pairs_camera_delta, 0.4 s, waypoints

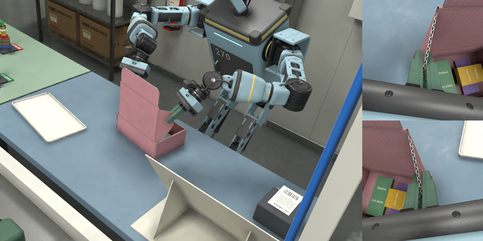R -221 -124 1487, -37 91 -20, -91 -31 26, 2. L -44 -5 1352, -74 66 9, -41 -55 73, 2. Base. Camera 933, 12 -82 -56

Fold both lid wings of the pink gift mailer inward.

R: position x=+18 y=+8 z=+9 rotation rx=-8.0 ry=+9.9 rz=+11.9 grip=-2 | L: position x=+2 y=-2 z=+21 rotation rx=-3.5 ry=-17.3 rz=-4.0 grip=-2
